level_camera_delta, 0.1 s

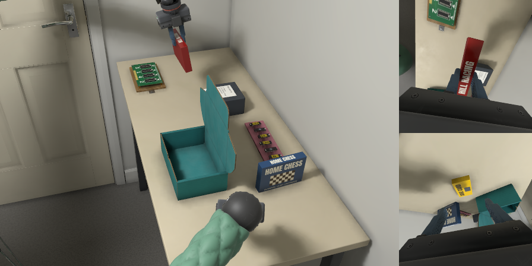R 108 845 728, 7 74 67, -100 0 10, 88. L -73 685 1386, 16 99 6, 93 -17 31, 25. Base. Camera 944, 0 63 78, 100 0 0

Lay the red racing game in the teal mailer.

R500501500 L478472457500501496497 B500500500
